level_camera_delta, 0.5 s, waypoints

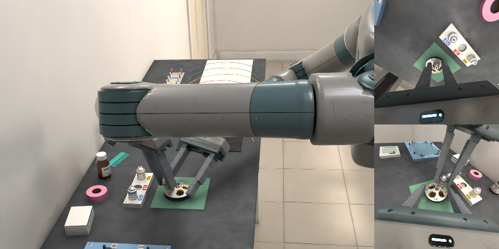R -76 775 1183, -54 53 -65, -77 0 64, 75. L -106 749 1173, 25 96 7, -67 12 73, 31. Base. Camera 1650, -3 45 89, 100 7 0

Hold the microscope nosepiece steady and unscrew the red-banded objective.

R500500500500499500493 L500501500537641511500 B500499500
